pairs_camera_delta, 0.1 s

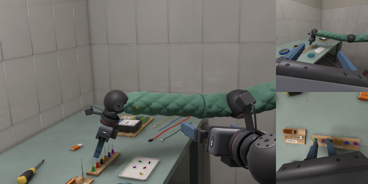R -149 225 1207, -34 91 23, 7 -22 97, 28. L 157 80 701, -28 -13 95, 95 8 30, 110. Camera 1374, -4 -97 -22

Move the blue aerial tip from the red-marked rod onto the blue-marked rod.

R: position x=+0 y=+0 z=+0 grip=-28 | L: position x=+0 y=+0 z=+0 rotation rx=+0.0 ry=+0.0 rz=+0.1
